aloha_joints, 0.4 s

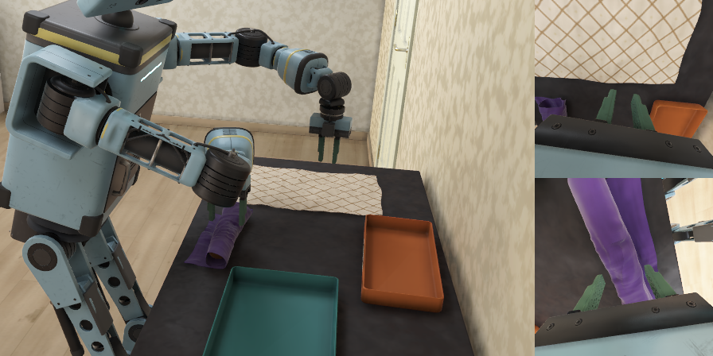R joints 85 7 -99 106 66 -86 22, 309 42 65, 3 -1 -100, -99 16 -3, 70. L joints 104 41 -99 80 91 -80 -60, 554 282 162, 0 0 -100, 99 -16 1, 28. Torso joints 487. Base. Camera 536 -1443 827, -8 92 -39, 99 11 5
[1.819, 0.723, -1.734, 1.402, 1.593, -1.396, -1.053, 0.25, 1.477, 0.116, -1.725, 1.857, 1.155, -1.506, 0.379, 0.64, 0.487, 0.000, 0.000, 0.000]

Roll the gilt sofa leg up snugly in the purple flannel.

[1.818, 0.723, -1.734, 1.403, 1.593, -1.396, -1.053, 0.25, 1.374, 0.145, -1.596, 1.549, 1.517, -1.468, -0.015, 0.64, 0.487, 0.000, 0.000, 0.000]
